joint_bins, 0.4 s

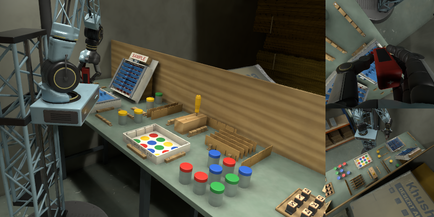R joints -36 11 50 137 3 35 -96, 64 411 222, -17 2 -98, -98 1 17, 36, tips 0 -25 174, 30 25 178, 0 34 179, -30 -2 174. Torso joints 564. Base. Camera 480 -1136 672, 2 93 -37, 100 0 6

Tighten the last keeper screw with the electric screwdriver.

126 130 127 128 126 126 130 36 128 128 128 128 128 128 128 128 128 128 128 128 128 128 128 128
